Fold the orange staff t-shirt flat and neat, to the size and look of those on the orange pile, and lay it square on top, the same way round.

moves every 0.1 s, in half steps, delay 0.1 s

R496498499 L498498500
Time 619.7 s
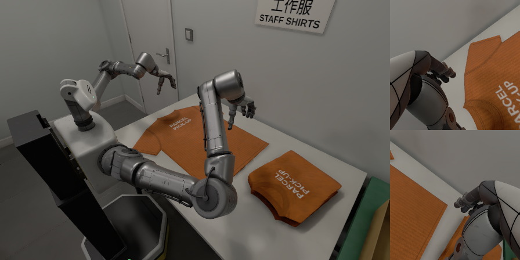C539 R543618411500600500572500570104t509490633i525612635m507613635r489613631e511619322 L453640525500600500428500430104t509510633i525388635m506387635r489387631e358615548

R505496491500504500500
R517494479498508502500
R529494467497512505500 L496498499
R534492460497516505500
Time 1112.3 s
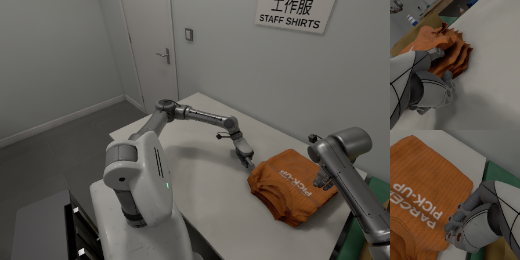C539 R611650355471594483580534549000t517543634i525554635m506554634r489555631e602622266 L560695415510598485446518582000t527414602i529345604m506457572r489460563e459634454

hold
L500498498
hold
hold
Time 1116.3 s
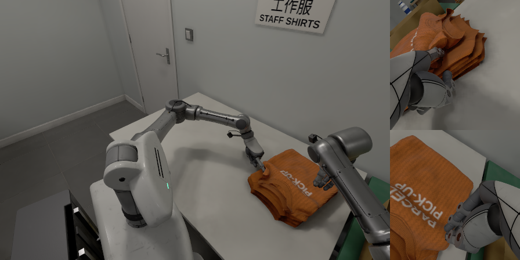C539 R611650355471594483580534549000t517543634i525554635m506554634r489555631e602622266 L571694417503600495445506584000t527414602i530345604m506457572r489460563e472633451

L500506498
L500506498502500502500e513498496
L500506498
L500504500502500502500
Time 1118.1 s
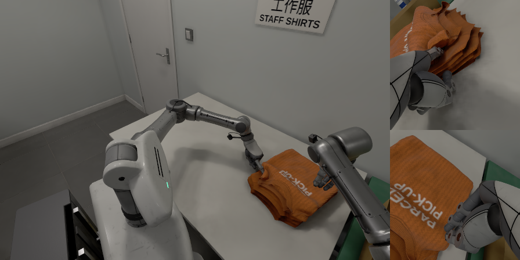C539 R611650355471594483580534549000t517543634i525554635m506554634r489555631e602622266 L570697417502600499445502583000t527414602i529343602m506457572r489460563e473632451

L491500495
L489500496
L489500496
L491500495
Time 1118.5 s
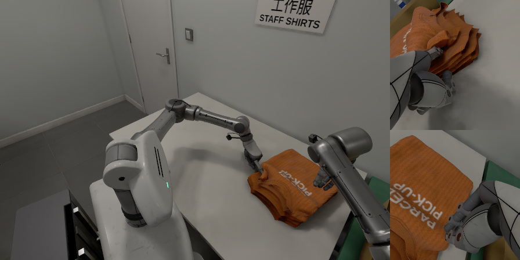C539 R611650355471594483580534549000t517543634i525554635m506554634r489555631e602622266 L569697416501600499445502583000t527414602i529343602m506457572r489460563e472632452

L491500493
L489500494502500502500
L489500494
L491500495
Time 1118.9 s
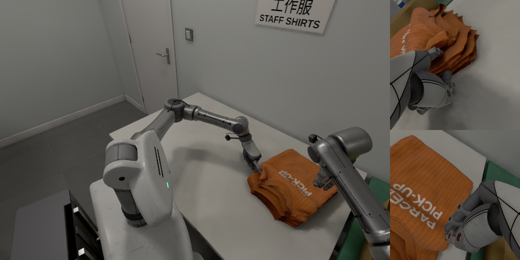C539 R611650355471594483580534549000t517543634i525554635m506554634r489555631e602622266 L567697415501600499444502583000t527414602i527343602m506457572r489460563e470631452

L491502495
L491502495
hold
hold
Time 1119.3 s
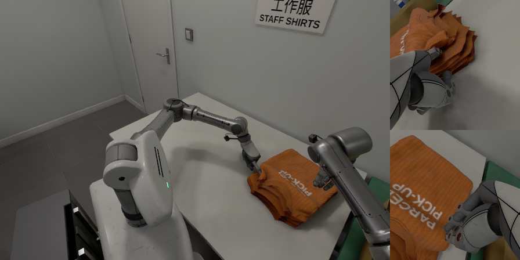C539 R611650355471594483580534549000t517543634i525554635m506554634r489555631e602622266 L566697415501600499444502583000t527414602i527343601m506457572r489460563e469631452

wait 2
L495500497
L493500497
L491500497
L491500495
L491500495
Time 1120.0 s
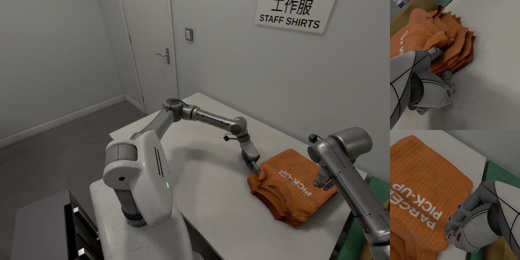C539 R611650355471594483580534549000t517543634i525554635m506554634r489555631e602622266 L565697415501600499444502583000t527414602i527343602m506457572r489460563e468631453

L491500495
L491500495
L491500495
L489500496
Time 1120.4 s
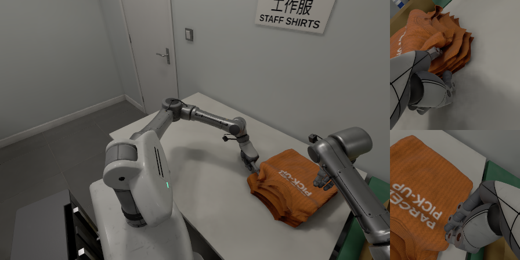C539 R611650355471594483580534549000t517543634i525554635m506554634r489555631e602622266 L564697414501600499444501583000t527414602i527343602m506457572r489460563e467631453

L489500496
L489500496
L489500496
L489500496500504502500
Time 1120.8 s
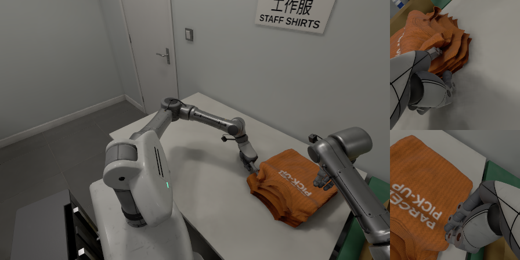C539 R611650355471594483580534549000t517543634i525554635m506554634r489555631e602622266 L562697414501600499444501583000t527414602i526342601m506457572r489460563e466631453

L491500495
L491500495
L491502495502502500500
L489502496
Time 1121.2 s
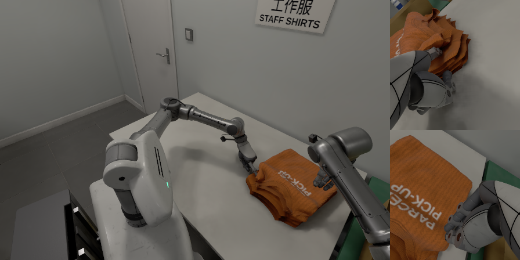C539 R611650355471594483580534549000t517543634i525554635m506554634r489555631e602622266 L561697413500600498445502583000t527414602i526342601m506457572r489460563e465631453

hold
L491500497
L491500497
hold
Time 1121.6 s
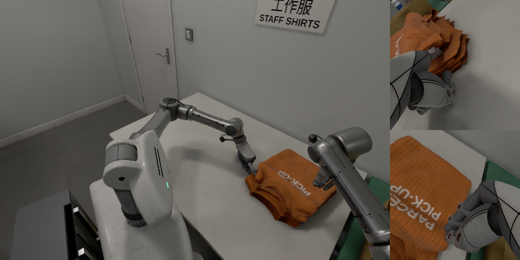C539 R611650355471594483580534549000t517543634i525554635m506554634r489555631e602622266 L560698413501600498444502583000t527414602i526342601m506457572r489460563e464630454

L495500497
hold
hold
hold
L498498498500502500500
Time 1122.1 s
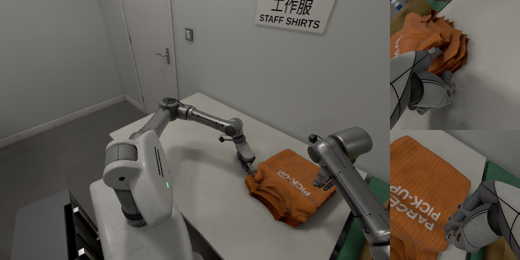C539 R611650355471594483580534549000t517543634i525554635m506554634r489555631e602622266 L559697412501600498445502583000t527414602i526342601m506457572r489460563e463630454

L497498496497502496500
L497498496495504495500
L497496496493504495500e498506500
L498494498493502495500
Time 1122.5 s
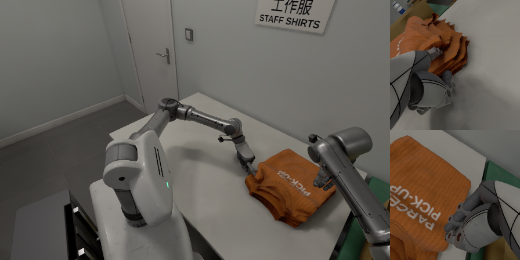C539 R611650355471594483580534549000t517543634i525554635m506554634r489555631e602622266 L559697412503600495445506584000t527414602i527343602m506457572r489460563e462631454

L498494500493500493500
L496494501493500495500
L494496503495502497500
L491496510
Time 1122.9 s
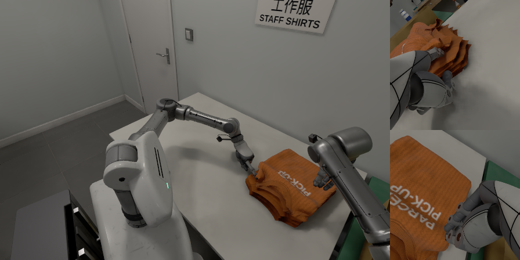C539 R611650355471594483580534549000t517543634i525554635m506554634r489555631e602622266 L559696412507599490446512583000t527414602i529345604m506457572r489460563e460632454

L487496516
L481496521
L480496524
L482496525
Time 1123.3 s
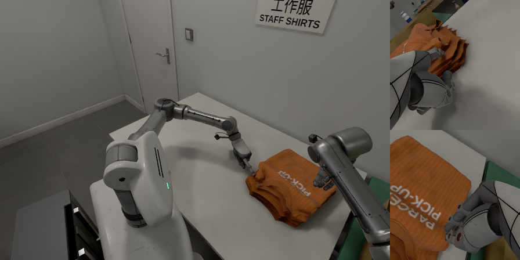C539 R611650355471594483580534549000t517543634i525554635m506554634r489555631e602622266 L556696416508599489447513584000t527414602i529345604m506457572r489460563e457632455

L482494525
L489496516
L495498505
hold
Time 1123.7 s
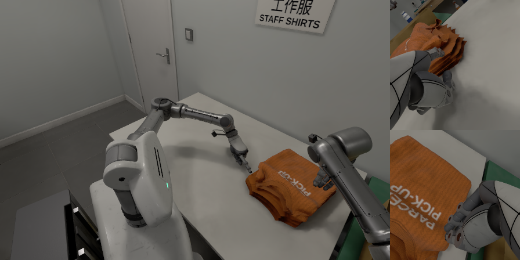C539 R611650355471594483580534549000t517543634i525554635m506554634r489555631e602622266 L553695420508599489447513584000t527414602i529345604m506457572r489460563e453632455

hold
hold
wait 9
L498480500505500503500
L498462500511500506500
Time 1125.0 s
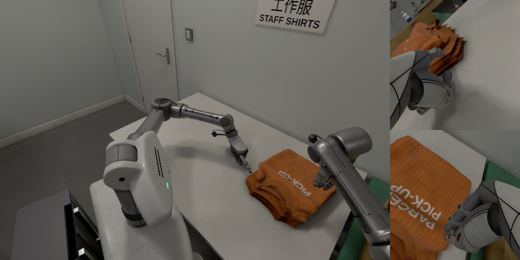C539 R611650355471594483580534549000t517543634i525554635m506554634r489555631e602622266 L553695420507599490447513584000t527414602i529345604m506457572r489460563e454632455

L500448500516498509500
L500444498516498511500
L500442498518498511500
L499446496520500513500
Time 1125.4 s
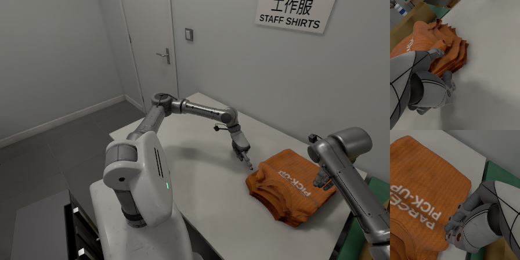C539 R611650355471594483580534549000t517543634i525554635m506554634r489555631e602622266 L553685421500600500446500584000t527414602i529345604m506457572r489460563e455625455

L501458496521500515500
L503470493519498515500
L508480486512498508500e533480492
L512488476505500503500
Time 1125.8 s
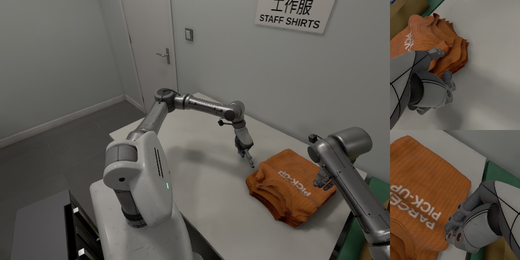C539 R611650355471594483580534549000t517543634i525554635m506554634r489555631e602622266 L553678421491599513445484582000t527414602i529345604m506457572r489460563e461618454

L520492464
L525494457
L527496455
L524498459
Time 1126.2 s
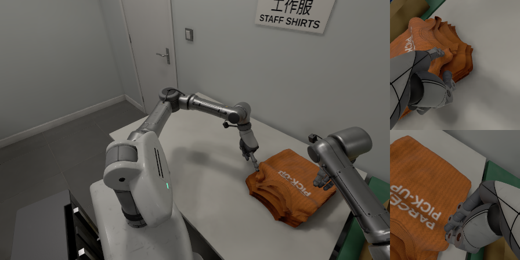C539 R611650355471594483580534549000t517543634i525554635m506554634r489555631e602622266 L558676414490598514446483582000t527414602i529345604m506457572r489460563e467617453

L517500469
L512502476
L509508482
L507512485
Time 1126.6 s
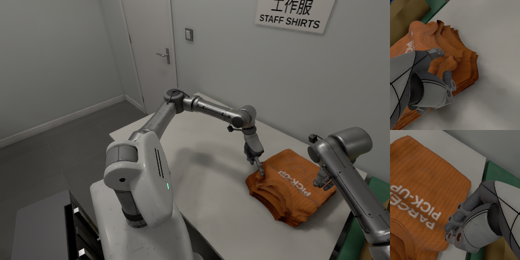C539 R611650355471594483580534549000t517543634i525554635m506554634r489555631e602622266 L562677408490598514446483582000t527414602i529345604m506457572r489460563e472618451

L504516487
L502516489
L501516494
L501514496
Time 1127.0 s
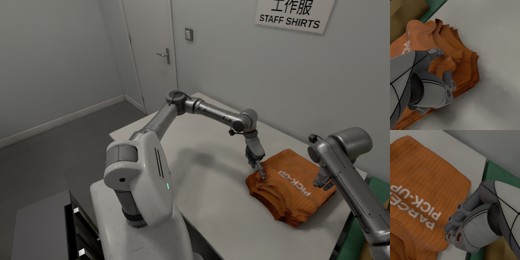C539 R611650355471594483580534549000t517543634i525554635m506554634r489555631e602622266 L563680406490598514446483582000t527414602i529345604m506457572r489460563e474620451

hold
hold
hold
L496500503
L493500507e498494500
